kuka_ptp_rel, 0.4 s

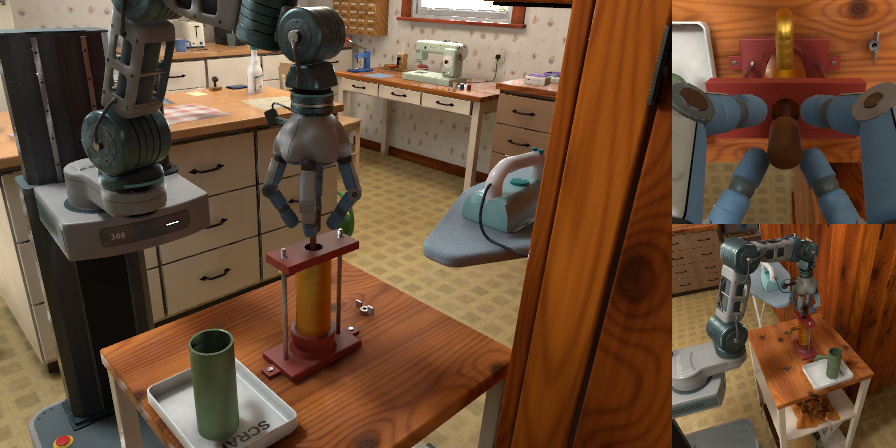R joints -4 -19 14 94 0 72 -26, 577 162 247, 0 0 -100, 66 75 0, 41, tips 0 -30 157, 30 0 157, 0 30 157, -30 0 157. Torso joints 586. Camera 1190 -279 564, -72 57 -40, 62 79 2

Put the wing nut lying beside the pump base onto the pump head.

PTP_REL {A1 -0.93, A2 0.87, A3 -0.98, A4 -6.43, A5 0.08, A6 7.43, A7 -0.02}
GRIP(27.0)
SET_thumb({thumb_x 0.0, thumb_y -0.1, thumb_z 1.3})
SET_index({index_x 3.5, index_y 0.0, index_z 1.6})
SET_middle({middle_x 0.0, middle_y 1.0, middle_z 1.8})
SET_ring({ring_x -0.7, ring_y 0.0, ring_z 1.8})
